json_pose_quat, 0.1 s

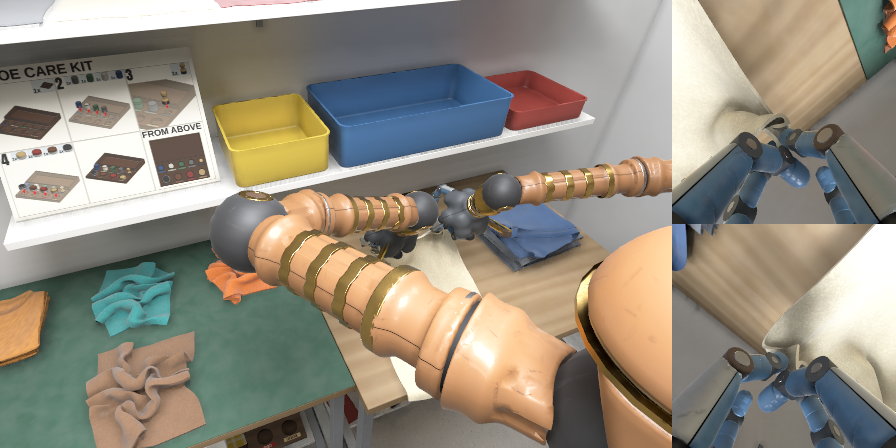R 786 -102 155, 60 0 -80, 1 100 0, 2, tips 0 -7 176, -21 0 142, -1 14 177, -72 0 179. L 787 99 155, 60 -1 -80, 1 100 0, 1, tips 0 6 176, -21 0 142, 0 -14 177, -72 0 179. Base. Camera 25 507 920, 72 -27 -64, -35 -94 1
{"right": {"position": [0.786, -0.102, 0.155], "rotation": [0.317, 0.004, 0.948, 0.000], "gripper": 0.002, "thumb": [0.000, -0.007, 0.176], "index": [-0.021, 0.000, 0.142], "middle": [-0.001, 0.014, 0.177], "ring": [-0.072, 0.000, 0.179]}, "left": {"position": [0.787, 0.099, 0.155], "rotation": [0.315, 0.006, 0.949, -0.003], "gripper": 0.001, "thumb": [0.000, 0.006, 0.176], "index": [-0.021, 0.000, 0.142], "middle": [0.000, -0.014, 0.177], "ring": [-0.072, 0.000, 0.179]}, "base": [0.000, 0.000, 0.000]}

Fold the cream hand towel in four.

{"right": {"position": [0.785, -0.101, 0.155], "gripper": 0.000, "thumb": [0.000, 0.005, 0.168], "index": [-0.020, 0.000, 0.142], "middle": [0.000, 0.000, 0.170]}, "left": {"position": [0.788, 0.099, 0.155], "gripper": 0.000, "thumb": [0.000, -0.005, 0.169], "middle": [0.000, -0.002, 0.170]}}
